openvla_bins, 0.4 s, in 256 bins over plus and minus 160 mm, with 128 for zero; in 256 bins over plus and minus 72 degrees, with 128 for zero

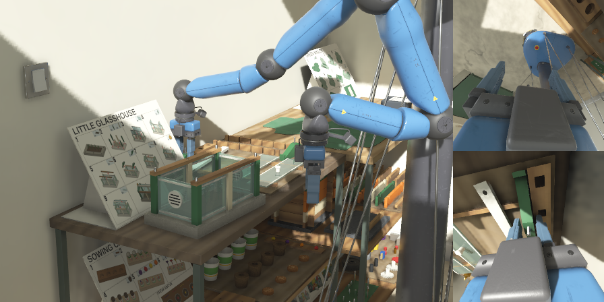R -140 16 2415, 0 96 27, -88 -13 46, 32. L 211 99 1751, -1 96 28, 8 -28 96, 94. Base. Camera 734, 1 -96 -28

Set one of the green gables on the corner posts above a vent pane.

128 128 128 128 128 128 0 128 128 128 128 128 128 255 128 128 128
